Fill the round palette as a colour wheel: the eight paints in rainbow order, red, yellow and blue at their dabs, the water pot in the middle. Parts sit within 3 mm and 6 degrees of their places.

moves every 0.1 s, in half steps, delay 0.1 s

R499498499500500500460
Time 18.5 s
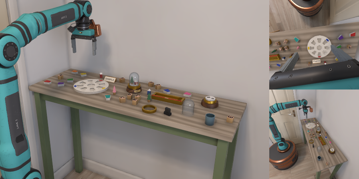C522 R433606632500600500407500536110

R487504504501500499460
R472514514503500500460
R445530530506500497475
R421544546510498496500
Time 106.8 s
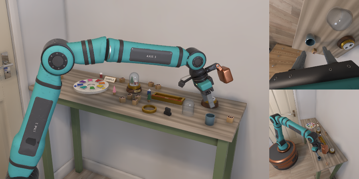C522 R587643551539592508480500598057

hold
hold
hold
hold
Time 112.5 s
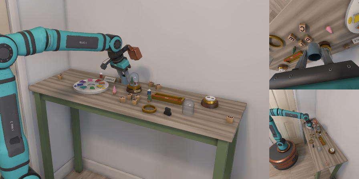C522 R484638624529592527430501572043

R384504582501482501500
R384504582501482501500
R385506583501482501500
R384510585501482501500
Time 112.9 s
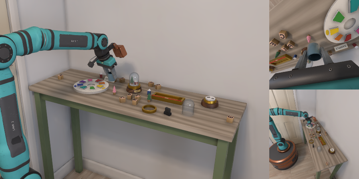C522 R464639637526592530423501564043

R385518583501482501500
R388528581501484501500
R400542570501486501500
R419554558501488501500
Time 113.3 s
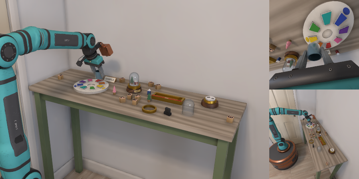C522 R445643651523592533417501556043

R447556537
R471548522500494500500
R487528507
R496512501
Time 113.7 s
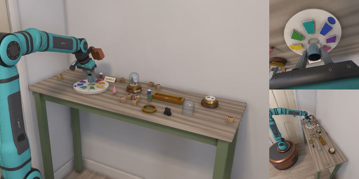C522 R436652658521592534415500552043

hold
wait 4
R501498499
hold
hold
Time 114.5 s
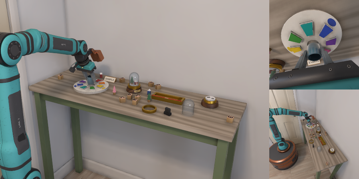C522 R436653658521592534415501552043

hold
R500504497
R500512497
R501516499
R500516500
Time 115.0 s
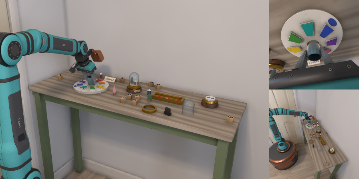C522 R437655658521592534415500552043

R499516499
R499516499
hold
hold
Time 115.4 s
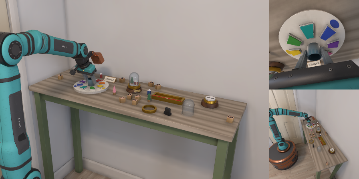C522 R437658658521592534415501552043

hold
R500498497499500501516
hold
hold
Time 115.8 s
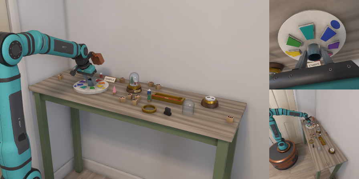C522 R437658658521592534415500552058

R499498499
R499494499
R499478499
R499454499
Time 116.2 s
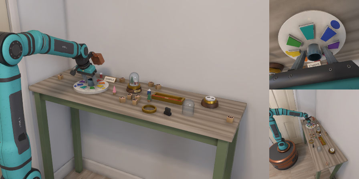C522 R437657658521592533415500552059

R500420497
R499394496
R499376493
R494374486
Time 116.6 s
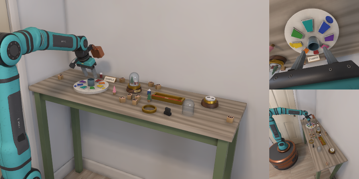C522 R437642657521592533415500552059

R488390472
R483414458
R480448452
R483472458
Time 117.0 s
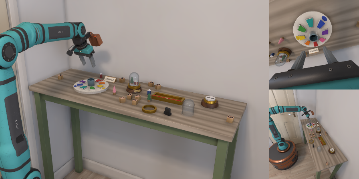C522 R434626652521592534415500552059

R488492472
hold
hold
hold
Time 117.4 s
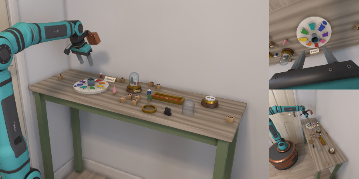C522 R433626649521592534415500552059

hold
hold
hold
hold
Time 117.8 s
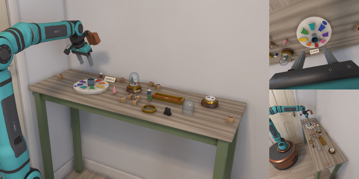C522 R433626649521592533415500552059

hold
hold
hold
hold
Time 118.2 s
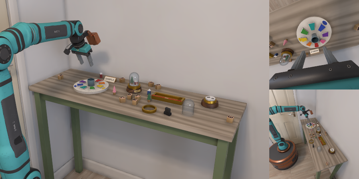C522 R433626649521592533415500552059

done
